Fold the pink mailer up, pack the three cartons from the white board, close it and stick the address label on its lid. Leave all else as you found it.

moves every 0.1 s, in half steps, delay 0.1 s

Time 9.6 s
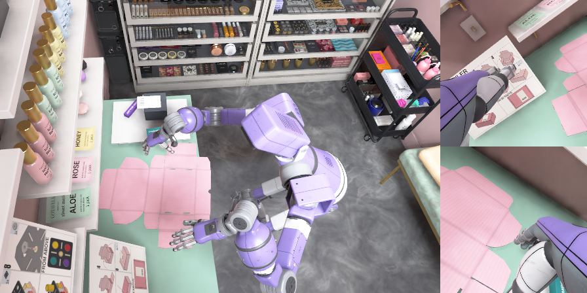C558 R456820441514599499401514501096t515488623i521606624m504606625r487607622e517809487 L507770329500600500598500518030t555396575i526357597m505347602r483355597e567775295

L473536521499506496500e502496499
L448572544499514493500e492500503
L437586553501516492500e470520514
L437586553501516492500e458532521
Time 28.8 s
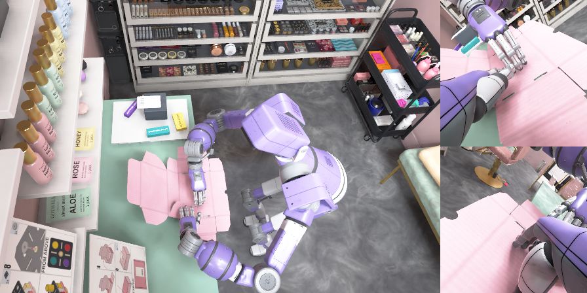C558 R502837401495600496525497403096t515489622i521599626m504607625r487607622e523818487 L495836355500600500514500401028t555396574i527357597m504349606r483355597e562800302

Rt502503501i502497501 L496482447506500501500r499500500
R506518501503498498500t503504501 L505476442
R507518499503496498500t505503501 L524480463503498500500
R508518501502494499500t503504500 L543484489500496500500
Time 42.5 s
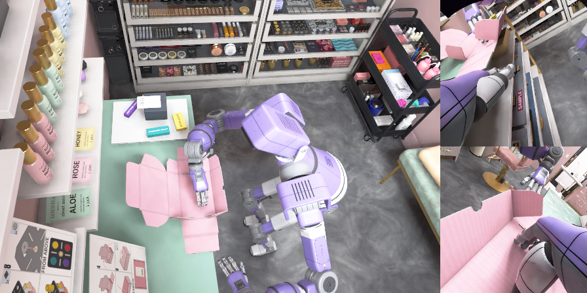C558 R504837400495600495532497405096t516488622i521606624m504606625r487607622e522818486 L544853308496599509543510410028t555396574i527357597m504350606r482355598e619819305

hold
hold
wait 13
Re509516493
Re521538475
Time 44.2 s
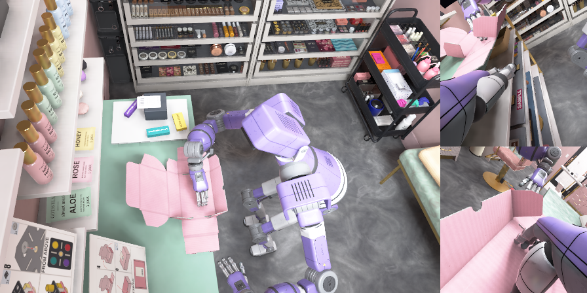C558 R504837400495600495532497405096t516488622i521606624m504606625r487607622e522818486 L544854308496599509543510410028t555396574i527357597m504350606r482355598e620819306

Re530554461
Re535558451
Re537554447
Re538548444
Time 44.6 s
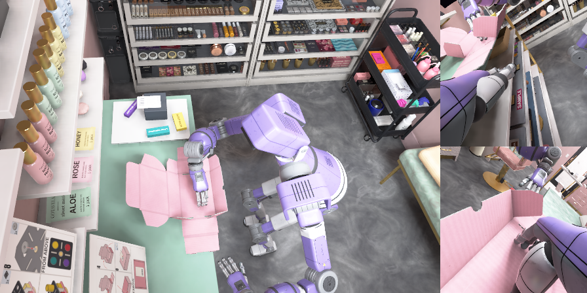C558 R504837401495600495532497405096t516488622i521606624m504606625r487607622e527827479 L544854308496599509543510410028t555396574i527357597m504350606r482355598e620819306

Re529532462
hold
hold
hold
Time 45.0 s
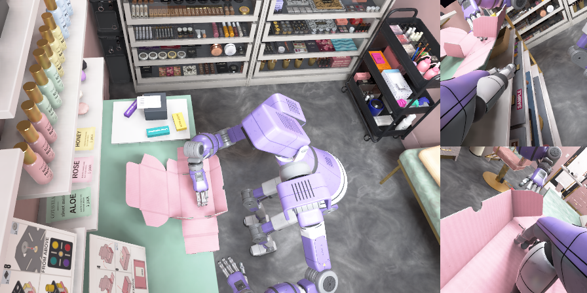C558 R504837401495600495532497405096t516488622i521606624m504606625r487607622e531833471 L544854308496599509543510410028t555396574i527357597m504350606r482355598e620819306

Rt500504500
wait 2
Rt500504501
L496502508
L486500537
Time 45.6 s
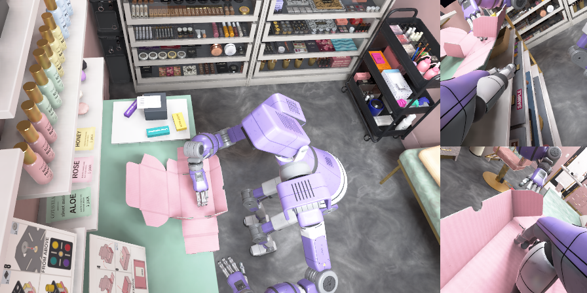C558 R504837401495600495532497405096t516488622i521606624m504607625r487607622e531833471 L544854308496599509543510410028t555396574i527357597m504350606r482355598e620819306

Rm502497501 L475494561
L475480561
L482464545
L488442527
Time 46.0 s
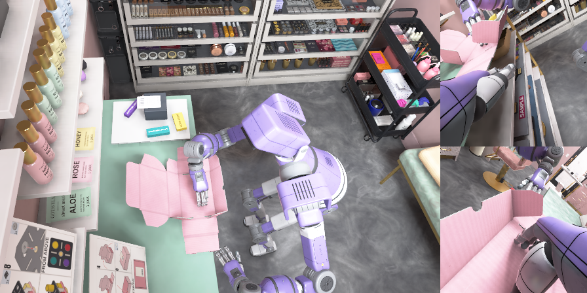C558 R504837401495600496532497405096t516488622i521606624m504607625r487607622e531833471 L539851319496600509543510410028t555396574i527357597m504350606r482355598e618820306

L491424517501504502500r500501500
L489422522501508502500r501501500
L486428534500510500500r501499498
L481446553502512499500
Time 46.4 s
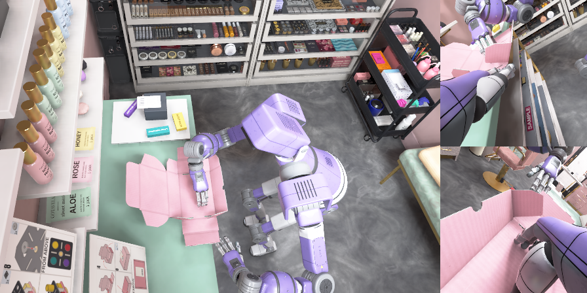C558 R504837401495600496532497405096t516488622i521606624m504607625r487607622e531833471 L537835325496599509540510409028t555396574i527357597m504350606r482358600e615816302

Rm502497502 L477468567503514500500m500496495r500498498
L473494565501516502500m501495493
L472514558500520500500m501494492
Rm502496502 L474516554500518500500
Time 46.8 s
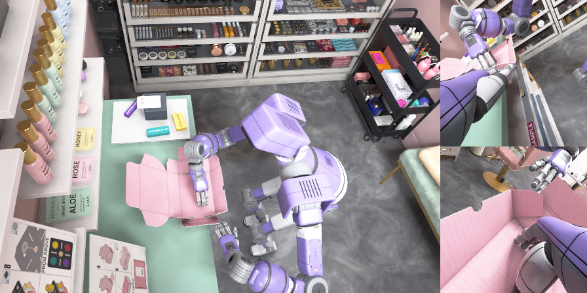C558 R504837401495600495532497405096t515488622i521606624m504607625r487607622e531833471 L532830339497600509529510405028t555396574i527357597m505349605r483355597e606811297

L483514549497510500500m500503502
L491512533496504498500m499503502r500500501
L497514510498500497500m499504503
L507532477508494501500
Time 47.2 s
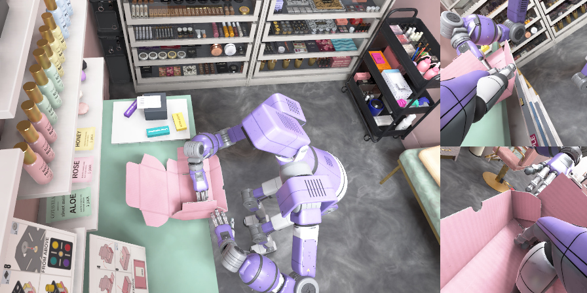C558 R504837401495600495532497405096t515488622i521606624m504607626r487607622e531833471 L529831348497599511522512403031t555396574i527357597m505343597r483354597e598812298

L516548449519488505500m499505503
L515542429517486505500m499505504
Rm502496501 L509526418508486501500m498507508
L499500412499488498500m498506507
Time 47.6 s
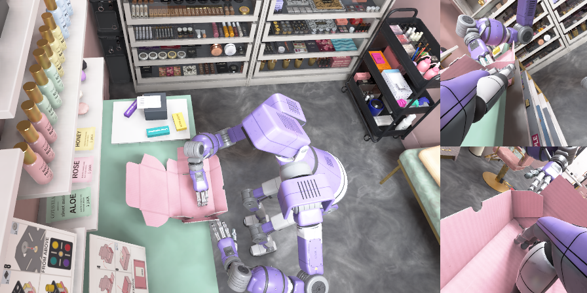C558 R504837401495600495532497405096t515488622i521606624m504606626r487607622e531833471 L532838337492596525529526408031t555396574i527357597m505344595r483355598e609816301

R503516500 L493476408492490496500m500503505
R503512500 L486460414486492496500m500502504
R503504500e493492511 L477450436484492492500m500501503
R503488500m503496501e481480518 L463430466481494492500m500502503
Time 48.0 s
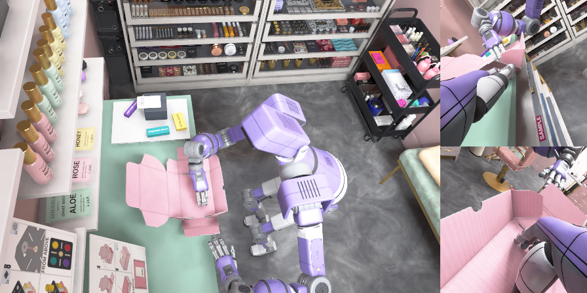C558 R504837401495600496532497405096t515489622i521606624m504606625r487607622e531833471 L529832319492598519536521409029t555396574i527357597m504347601r483355598e608810298

R503474500e472470520 L454416491478496492500m500501502e443426466
R501464502t499498501m499501499e471468515 L456418499480496491500m500500501e435444480
R500466503t499497501m498503499e474468516 L457424501481496492500m500499499e424474494
R495468529496510498500t500497500e486472547 L464444526482496494500m500498499
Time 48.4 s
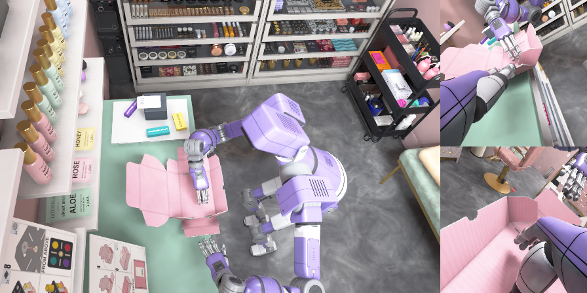C558 R505831401496600497532498405096t515490623i521606624m506604626r487607622e526827475 L521815315499600504540504408029t555396574i527357597m504348603r483355598e597796291

R485470571493524495500e510482579 L475468561482496494500
R480470597491530495500t500499500m499501500 L482482583481498492500
R482472599491532495500 L483484585481498492500m500500499
R482472599492532493500 L484486582481498492500m500499498e433488515
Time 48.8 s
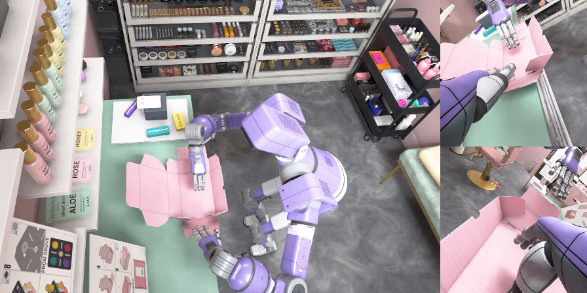C558 R502824416497600492515492401096t515487623i521606624m504606625r487607622e527823489 L516808328505599489542488410030t555396574i527357597m504346602r483355598e581796293

R480472597492532493500 L485490581483498491500e434468514
R479474599495532497500 L485508578484498492500m500499498e441476516
R480478600500530497500 L487534574484498492500m500498497e447500524
R482480596503526498500 L489554563487498493500e454518529
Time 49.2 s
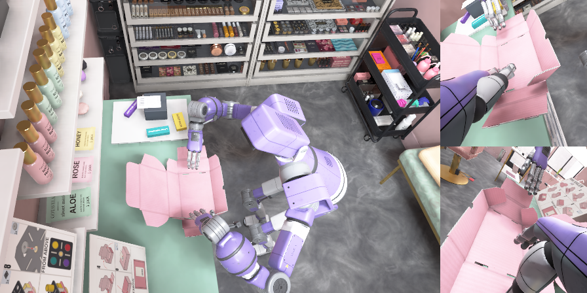C558 R498818438498599487491487401096t515488623i521606624m504606625r487607622e537820506 L513808345512596475542472414028t555396574i527357597m504349605r483355598e566792297

R480480600506526498500 L489566563487500493500m500497497e457520529
R480482597506526498500 L489568560487500493500e460512527
R481482592504526499500 L491566556487500493500m500497496e461516531
R487488561504516499500 L494560538492502496500m500498497e477524526
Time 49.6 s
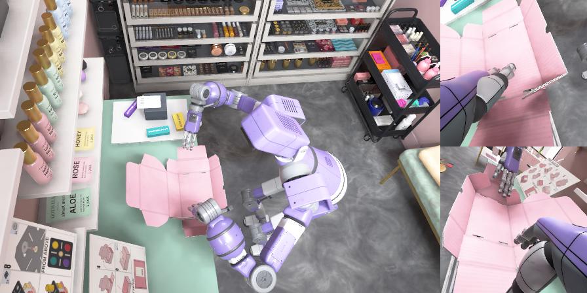C558 R494814460497599490470490405096t515488623i521606624m504606625r487607622e546814518 L511822358518592464541460418029t555396574i527357597m504347603r483355598e556795304

R496496524503506500500 L498554514m500500499e503522508
R500500503 L503546495m500501501
L508534484
L509520485500500500500
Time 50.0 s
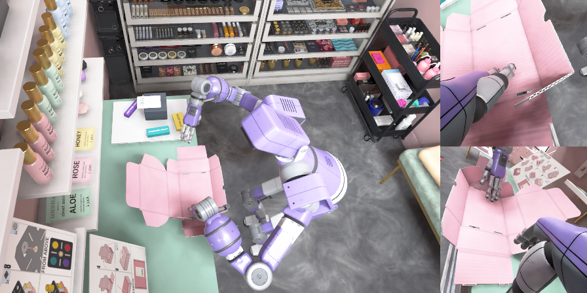C558 R493813465497600492466491406096t515488623i521606624m504606625r487607622e550812521 L511833361518591462540458418031t555396574i527357597m504344599r483355598e555799306

L505514491
Lm501504505
Lm501505506
Lm501505507
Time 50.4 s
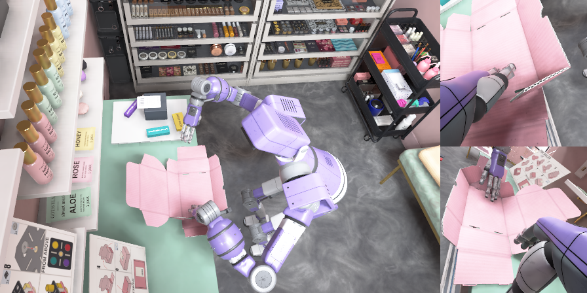C558 R493813465497600492466491406096t515488623i521606624m504606625r487607622e550812521 L511834360517592465541461417032t555396574i527357597m504342595r483355598e558800304

Rt509506502i500504499m500501500 Lm501506508
Rt540530500i501514494m500512498r500505499 Lm501507509
Rt558560486i503527484m500521495r498515494 Lm500510512
Rt548583465i505532476m501539482r497523488 Lm500510512
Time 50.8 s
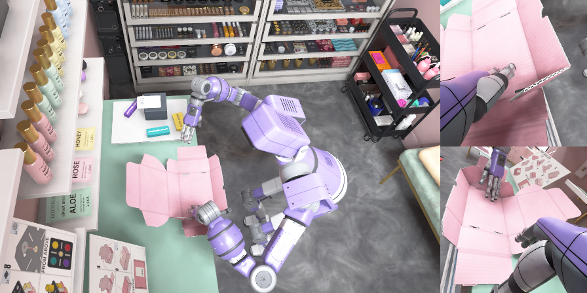C558 R493813465497600492466491406095t541503625i522613621m504613625r487610621e550812521 L511834360516592465541461417032t555396574i527357597m504342596r483355598e559800304

Rt506587453i504524480m501531483r496526484 Lm500511512
Rt483559465m501522484r497517488 Lm501512513
Rm500509491r498514488 Lm501512513
Rt488509496i501504495m500505495r499508492
